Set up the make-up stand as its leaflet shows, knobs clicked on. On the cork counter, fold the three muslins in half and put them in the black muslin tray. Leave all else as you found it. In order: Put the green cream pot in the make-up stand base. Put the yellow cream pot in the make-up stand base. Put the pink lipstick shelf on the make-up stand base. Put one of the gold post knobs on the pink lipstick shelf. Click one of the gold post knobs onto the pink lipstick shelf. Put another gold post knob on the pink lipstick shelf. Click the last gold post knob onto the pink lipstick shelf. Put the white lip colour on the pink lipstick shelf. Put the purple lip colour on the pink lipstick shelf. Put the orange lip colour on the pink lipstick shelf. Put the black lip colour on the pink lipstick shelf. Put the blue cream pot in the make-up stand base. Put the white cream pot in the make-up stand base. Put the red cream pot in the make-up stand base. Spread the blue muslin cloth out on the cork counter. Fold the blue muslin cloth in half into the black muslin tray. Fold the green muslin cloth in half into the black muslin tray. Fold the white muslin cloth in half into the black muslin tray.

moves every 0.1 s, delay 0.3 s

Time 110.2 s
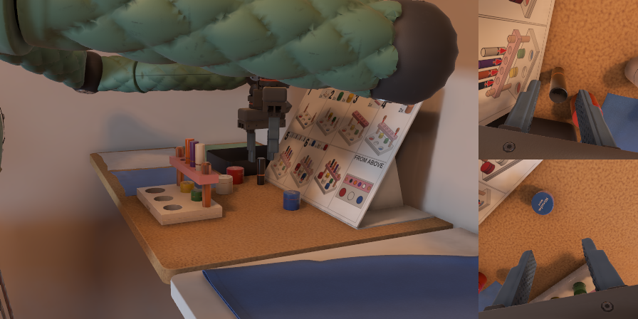C513 R520551524499600500496499400056e544496400 L514568576500600500409500459041e394514615

R514518503501484500500 L499502499
R509526501500484499500 L500502499
R504533500500484499503 L500503499
R500534499500490500500 L499503498
R499533498 L499502498
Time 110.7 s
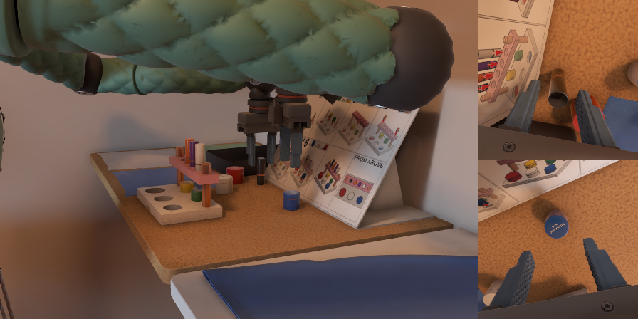C513 R528560526499600500527500404056e543498401 L514570576500600500409500459041e394515615

R499526499 L499501499
R499518499 L500500499
R499508499
R499502499
L499498499
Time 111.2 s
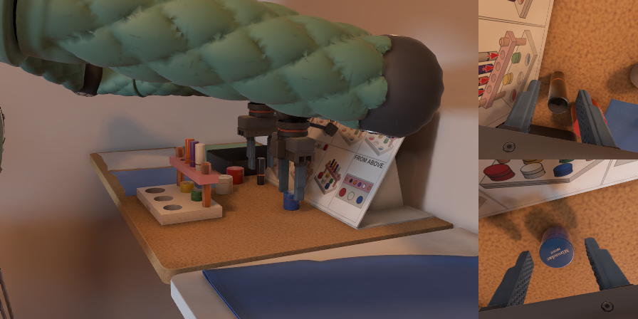C513 R529577527499600499539499408059e541506402 L514573576500600500409500459041e394516615

hold
L499498499500500500495
hold
hold
L500499499500500500495
hold
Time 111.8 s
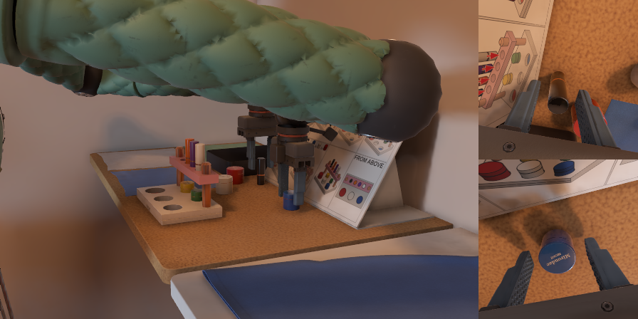C513 R529579527500600499539500408059e541507402 L514573576500600500409500459039e394516615

L499498498500500500495
hold
L499498499500500500495
hold
L500498499500500500495
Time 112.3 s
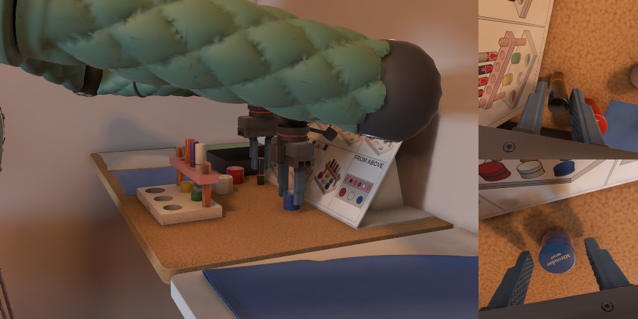C513 R529579527500600499539500408059e541507402 L514573576500600500409500459026e394516615

hold
L500498499500500500495
L499498499
hold
hold
hold
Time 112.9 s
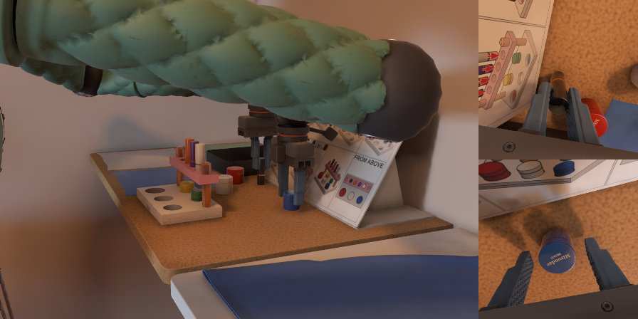C513 R529579527500600499539500408059e541507402 L514573576500600500409500459019e394516615

L500488499
L499477498
L496468495
L492464492e503488503
L484466484
L475474477
L470479473
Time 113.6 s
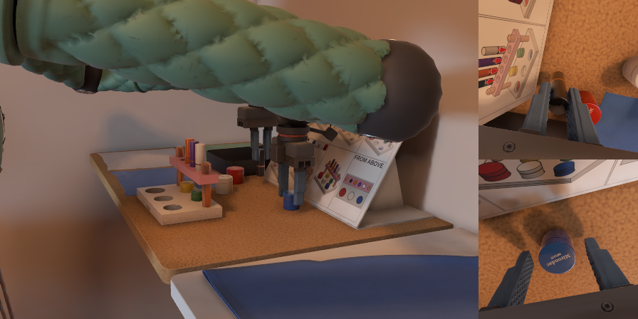C513 R529579527500600499539500408059e541507402 L514565575500600500409500459019e394514616

L469481472
L468482471
L468483471
L468484472
L467485473
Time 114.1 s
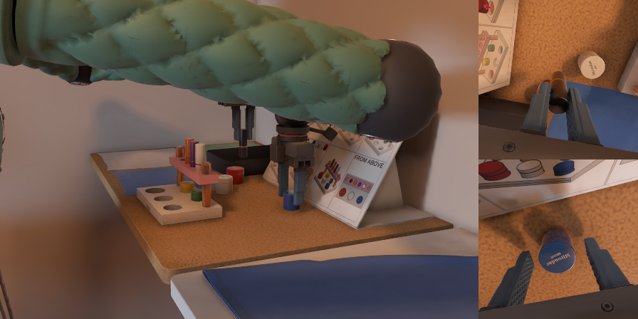C513 R528579527500600499539500408059e541507402 L501552564501600500409501459019e388509618

L464489475e487495503
L461494476e484495503
L463499480e482497503
L467502482
L480505489
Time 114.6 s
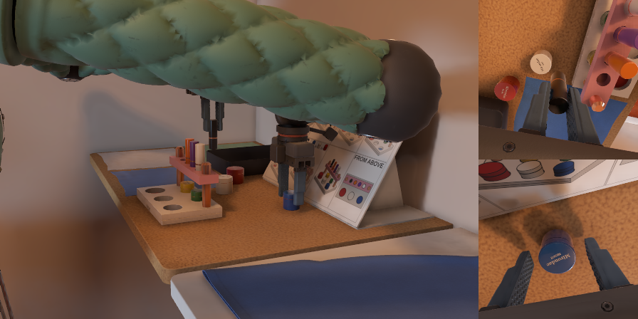C513 R529579527499600499539500408059e541507402 L483544550500600500409501459019e380506620

L492507495
L498505498
hold
hold
hold
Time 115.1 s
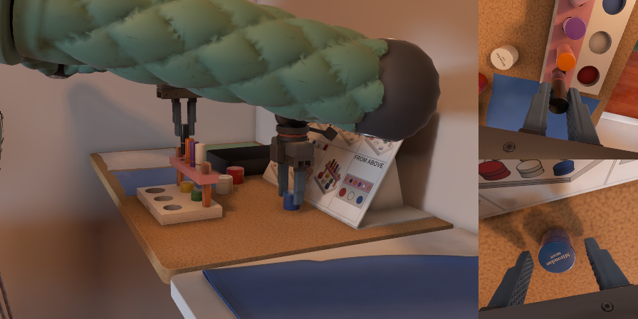C513 R528579527500600499539500408059e541507402 L470547543500600500409500459019e373505621

L499501499
L499505499
L499508499
L500508499
L500508499
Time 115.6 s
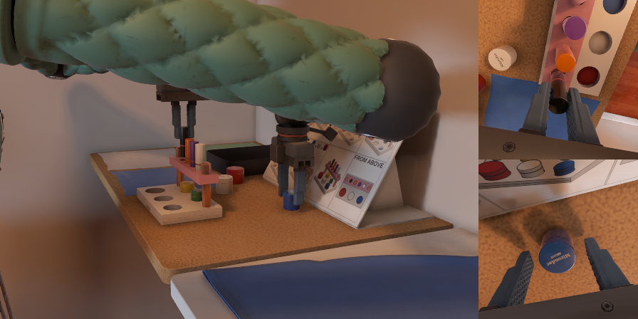C513 R528579527500600499539500408059e541507402 L470548543500600500409500459019e373505621

L499507499
L499504498
hold
hold
L500499499
